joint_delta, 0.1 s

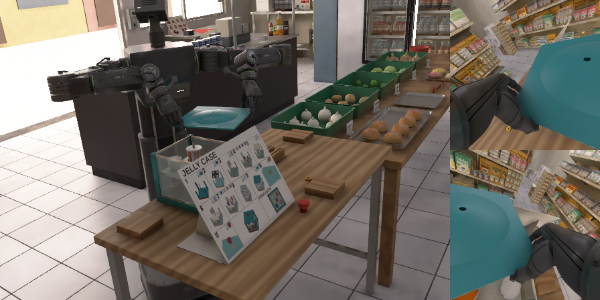R joints 95 43 -91 127 59 -73 91, 473 -52 289, -1 26 -97, 100 5 0, 42, tips 10 2 105, 11 76 105, 5 38 53, -9 36 47, -18 35 43. L joints 84 73 -77 133 65 -68 72, 462 206 289, 1 -26 -97, -100 -4 0, 41, tips 9 -3 105, 11 -76 105, 6 -38 53, -8 -36 47, -19 -35 43. Torso joints 772. Base. Camera 1885 -401 763, -87 31 -37, 37 93 -8

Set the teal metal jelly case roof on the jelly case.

R501496500500499497504485t508508501i501493501m500500500r500500500l500500500 L500498500501500499502484t505489500i503511500m500500500r500500500l501500501 B500504453
